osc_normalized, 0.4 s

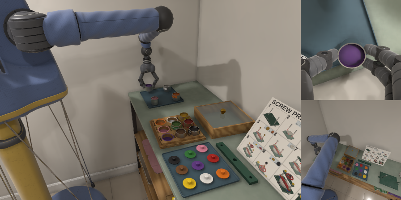R 802 26 74, 0 0 -100, -64 77 0, 45, tips 0 -34 176, 15 34 178, -15 33 178. Camera -99 -1161 749, 53 70 -47, 77 -63 -6

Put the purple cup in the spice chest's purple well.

[-0.243, -0.432, 0.191, 0.006, 0.004, -0.060, 0.60, 0.000, 0.000, 0.000, 0.000, 0.000, 0.000, 0.000, 0.000, 0.000]
